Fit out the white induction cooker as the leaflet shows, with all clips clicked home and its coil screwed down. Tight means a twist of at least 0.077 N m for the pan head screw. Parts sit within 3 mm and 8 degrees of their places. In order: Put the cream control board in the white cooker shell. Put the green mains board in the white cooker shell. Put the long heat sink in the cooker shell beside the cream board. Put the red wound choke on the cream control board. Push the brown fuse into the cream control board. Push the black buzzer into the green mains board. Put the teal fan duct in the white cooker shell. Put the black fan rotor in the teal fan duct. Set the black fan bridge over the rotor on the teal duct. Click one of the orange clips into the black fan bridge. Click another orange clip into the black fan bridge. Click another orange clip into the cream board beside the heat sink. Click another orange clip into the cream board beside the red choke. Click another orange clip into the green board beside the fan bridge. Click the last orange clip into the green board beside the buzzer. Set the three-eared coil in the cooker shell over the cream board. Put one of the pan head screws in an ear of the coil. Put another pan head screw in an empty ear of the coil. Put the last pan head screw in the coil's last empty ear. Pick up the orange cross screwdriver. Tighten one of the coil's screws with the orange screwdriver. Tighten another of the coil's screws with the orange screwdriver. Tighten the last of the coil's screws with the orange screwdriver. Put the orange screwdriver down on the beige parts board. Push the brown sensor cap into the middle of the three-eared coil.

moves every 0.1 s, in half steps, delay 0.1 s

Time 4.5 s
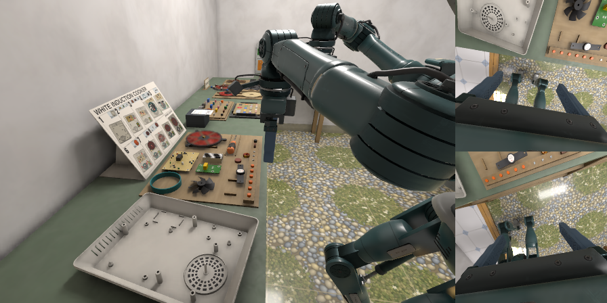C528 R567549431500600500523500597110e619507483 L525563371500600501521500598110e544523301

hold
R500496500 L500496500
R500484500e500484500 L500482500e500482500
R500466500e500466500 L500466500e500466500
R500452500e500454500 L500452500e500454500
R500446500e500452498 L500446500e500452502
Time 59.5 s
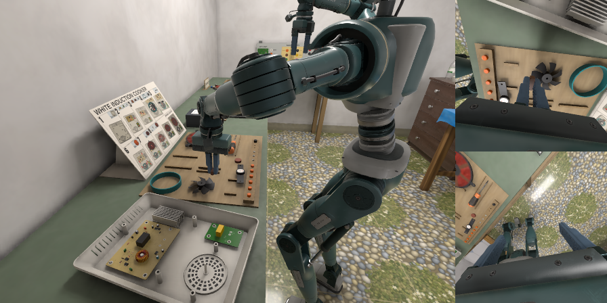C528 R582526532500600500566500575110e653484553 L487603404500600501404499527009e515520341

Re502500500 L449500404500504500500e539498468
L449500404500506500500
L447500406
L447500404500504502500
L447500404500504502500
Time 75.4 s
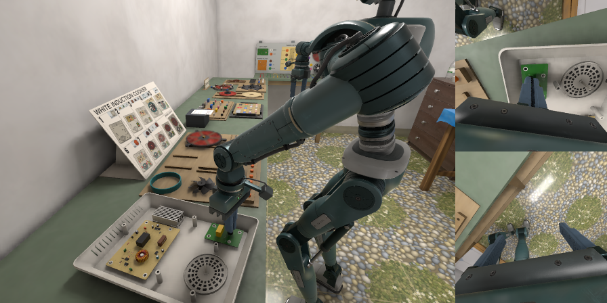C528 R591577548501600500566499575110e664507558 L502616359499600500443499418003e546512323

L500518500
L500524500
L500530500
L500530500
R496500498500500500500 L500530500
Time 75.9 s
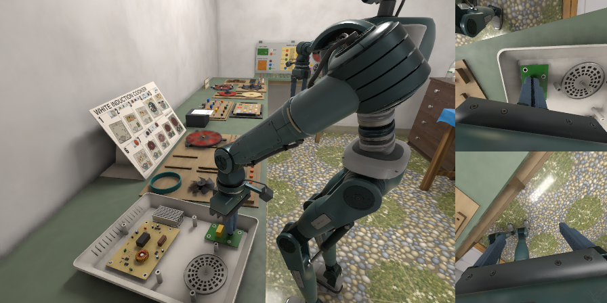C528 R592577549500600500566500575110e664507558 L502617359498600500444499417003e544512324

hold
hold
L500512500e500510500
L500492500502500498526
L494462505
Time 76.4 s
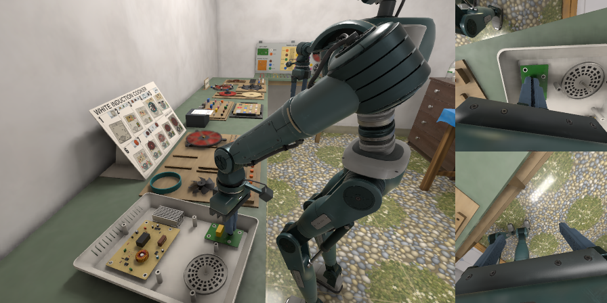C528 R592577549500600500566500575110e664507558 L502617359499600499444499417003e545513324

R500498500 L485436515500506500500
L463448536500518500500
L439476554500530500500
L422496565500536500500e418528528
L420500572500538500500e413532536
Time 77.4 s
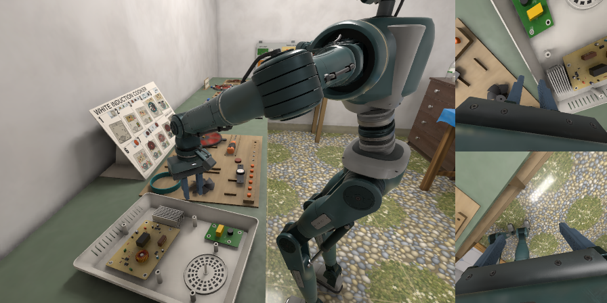C528 R591577548501600500566500575110e664507558 L473607384500600500412500452029e520519337

L420500570500538500500
L420500572500538500500
L420500572500538502500e445512579
L420500572500538502500e444512591
L420500570500538502500
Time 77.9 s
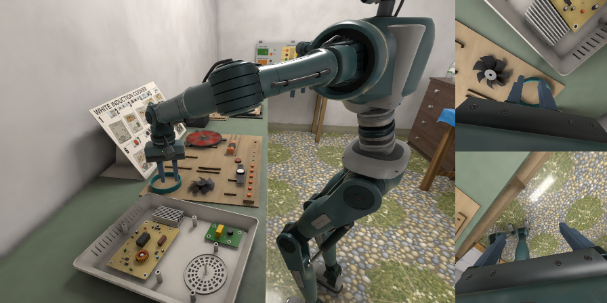C528 R591577548500600500566500575110e664507558 L452607403500600500401500485029e503524357

L424502565500536500500
L431506559500534500500
L455524538500522502500
L481536516500508502500
L494528501
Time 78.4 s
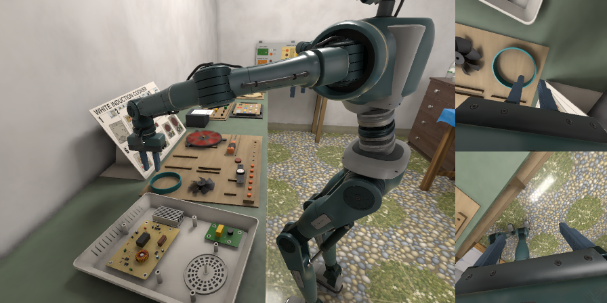C528 R591577549500600500566500575110e664507558 L434609419500600500401500515029e493529381

hold
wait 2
L500500498
hold
L500500498
hold
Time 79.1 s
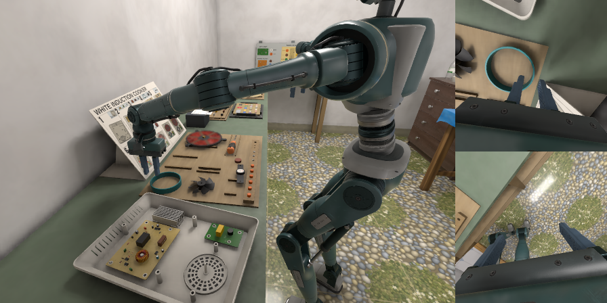C528 R591577548500600500566500575110e664507558 L433612419499600500401499516029e493531383

L500500498
hold
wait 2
L496512500500500500492
L492524503
L492530503
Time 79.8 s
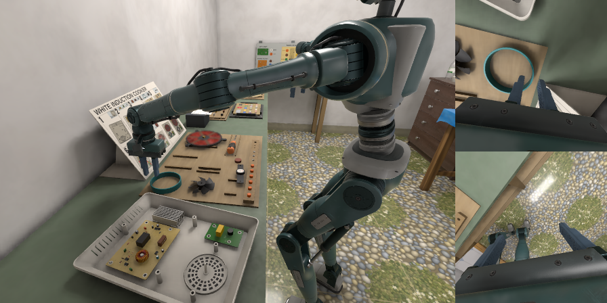C528 R591577548500600500566500575110e664507558 L432614419499600500401499515023e493532383

L496526502
L498524500
L498520500
L500512500
hold
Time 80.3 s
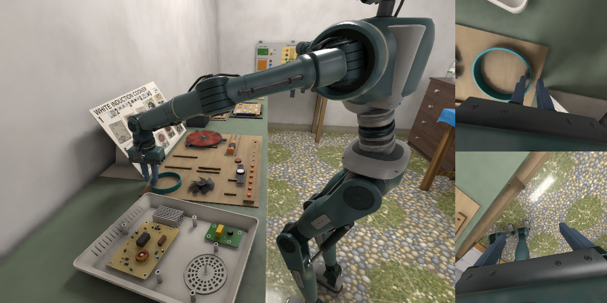C528 R591577548500600500566500575110e664507558 L431620419499600500401499516021e493536388

hold
L500500500500500500479
hold
hold
hold
hold
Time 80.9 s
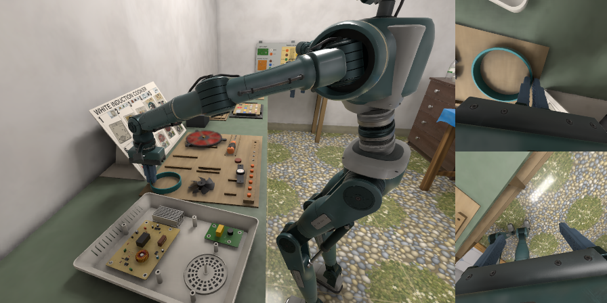C528 R591577548500600500566500575110e664507558 L431620419499600500401499516004e493536388

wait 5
L500500502
hold
hold
hold
L500482500
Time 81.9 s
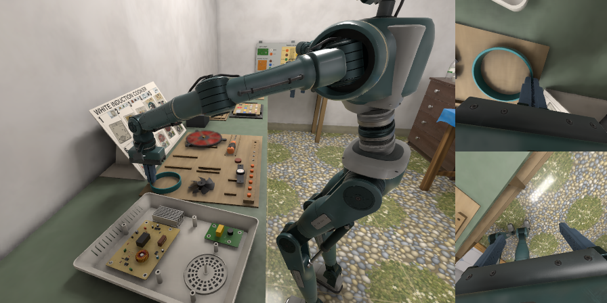C528 R591577548500600500566500575110e664507558 L431620420499600500401499516003e493536388

L500460500
L500434496
L503420490
L521432462500502500500
L538454428500506500500
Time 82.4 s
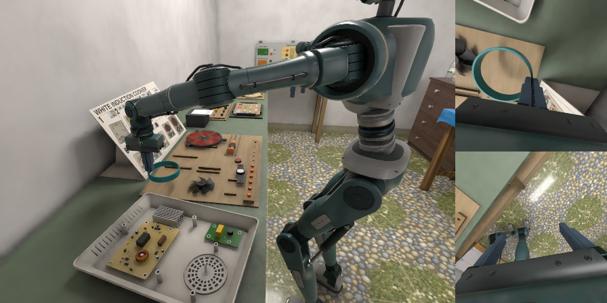C528 R591577548500600500566500575110e664507558 L432606418499600500401499516003e493530382

L548478407500506498500
L551492401500506498500
L553500401502506498500
L553500399502506500500
L553500399500506500500
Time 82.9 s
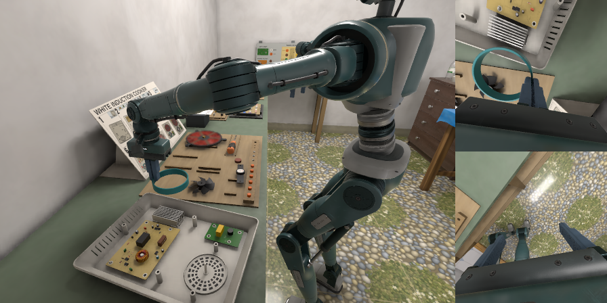C528 R591577548500600500566500575110e664507558 L445602394499600501402499521003e503524356

L553500401500506500500
L551500401500506498500
L553500401502506498500
Re498500500 L553500401502506500500e569486445
L553500401500506500500e572486451
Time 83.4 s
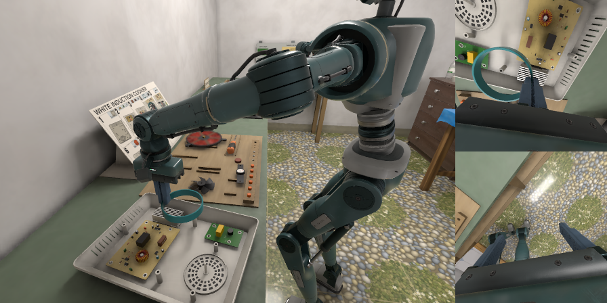C528 R591577548500600500566500575110e664507558 L460602367499600502404498527003e520519337

L553500401500506498500e570490457
L553502401500506498500
L546508409502506500500
L539518424500506500500
L525536449
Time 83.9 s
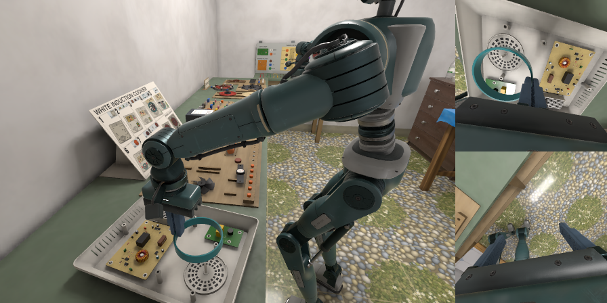C528 R591577548500600500566500575110e664507558 L473603342499600503405498532003e538516326

L514552475
L503556492e479512508
L500548498e479514508
L498528500e486510505
hold
